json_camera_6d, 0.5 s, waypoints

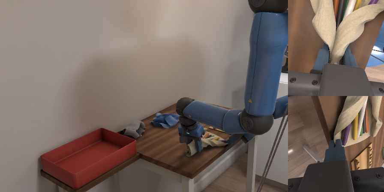R 375 199 1461, -42 60 68, -58 -76 30, 2. L 216 217 1417, 25 79 57, 81 15 -57, 29. Base. Camera 702, -5 -94 -33
{"right": {"position": [0.375, 0.199, 1.461], "rotation": [-0.698, 0.270, -0.663, -0.580, -0.756, 0.304], "gripper": 0.002}, "left": {"position": [0.216, 0.217, 1.417], "rotation": [0.536, -0.599, 0.594, 0.806, 0.154, -0.572], "gripper": 0.029}, "base": [0.000, 0.000, 0.000]}

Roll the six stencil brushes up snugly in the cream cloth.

{"right": {"position": [0.370, 0.177, 1.464], "rotation": [-0.698, 0.268, -0.664, -0.620, -0.690, 0.373], "gripper": 0.003}, "left": {"position": [0.216, 0.217, 1.417], "rotation": [0.538, -0.598, 0.594, 0.804, 0.154, -0.574], "gripper": 0.029}, "base": [0.000, 0.000, 0.000]}
